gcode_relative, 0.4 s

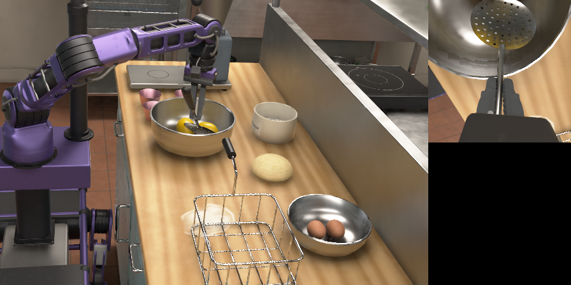R 113 454 159, 3 -2 -100, 46 89 -1, 8. Camera 1571 133 893, -85 22 -48, 20 97 10

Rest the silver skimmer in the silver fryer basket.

G91 G1 X26.9 Y-19.9 Z46.7 A1.2 B2.2 C-5.3 S0.0
